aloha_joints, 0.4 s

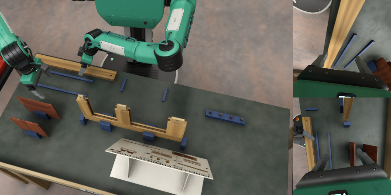R joints 128 58 -125 106 -63 74 -50, 559 -305 221, 4 23 -97, 100 -2 3, 95. L joints 99 -4 -104 113 72 -55 37, 353 -218 86, 11 -42 -90, 99 5 10, 92. Torso joints 505. Base. Camera 1111 188 1244, -47 -6 -88, -11 99 -1
[1.721, -0.078, -1.812, 1.970, 1.255, -0.959, 0.644, 0.84, 2.240, 1.004, -2.174, 1.843, -1.093, 1.287, -0.872, 0.87, 0.505, 0.000, 0.000, 0.000]

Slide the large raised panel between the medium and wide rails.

[1.644, -0.221, -1.804, 1.779, 1.431, -0.904, 0.350, 0.84, 2.124, 1.034, -2.144, 1.682, -1.113, 1.285, -0.912, 0.87, 0.506, 0.000, 0.000, 0.000]
